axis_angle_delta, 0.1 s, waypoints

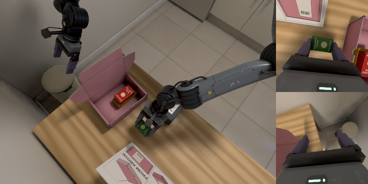R 428 -295 970, 53 -24 -81, -42 -91 0, 94. L 497 125 844, 47 -17 -87, -35 -94 0, 67. Base. Camera 658 149 1595, -37 -15 -92, -44 90 3

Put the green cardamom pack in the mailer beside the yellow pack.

right position: 0.1 0.0 0.0; rotation: 0.86 0.42 0.28 0.4
left position: -0.6 -3.5 5.1; rotation: 0.20 0.64 -0.74 0.2; gripper: 5.7
base: 0.0 0.0 0.0
